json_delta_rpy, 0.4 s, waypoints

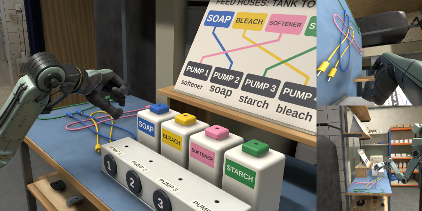R 522 350 130, 63 36 -68, -29 93 22, 13, tips 23 33 129, 23 79 131, 8 52 90, -13 48 80. Base. Camera 904 -453 443, -31 89 -32, 94 33 0

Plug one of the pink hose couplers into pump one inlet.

{"arm": {"position": {"x": 3.7, "y": 58.2, "z": -54.3}, "rotation": {"roll": -10.2, "pitch": 1.5, "yaw": 17.5}, "thumb": {"thumb_x": -0.1, "thumb_y": -0.4, "thumb_z": 0.1}, "index": {"index_x": -0.3, "index_y": 0.0, "index_z": 0.3}, "middle": {"middle_x": 0.0, "middle_y": 0.5, "middle_z": -0.1}, "ring": {"ring_x": -0.5, "ring_y": 0.0, "ring_z": 0.1}}}
